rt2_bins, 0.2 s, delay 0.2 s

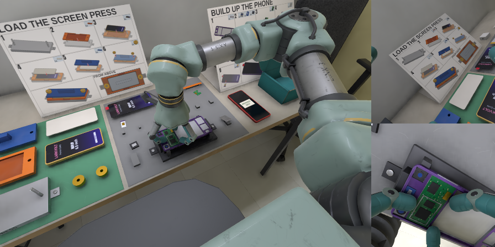R 403 -154 839, 0 0 -100, 0 -100 0, 44, tips 0 -31 133, 26 15 132, -25 15 132. L 503 277 1046, 75 -66 -6, -66 -75 -1, 142, tips 0 82 147, 71 -41 147, -71 -41 147. Base. Head -27 49. Camera 94 -34 1284, 58 -30 -76, -45 -89 0

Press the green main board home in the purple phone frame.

0 130 130 136 128 127 129 170 128 128 128 128 128 128 128 128 128 128 128 128 128 128 128 0 128 128 128 128 128 128 128 128 128 128 128 128 128 128
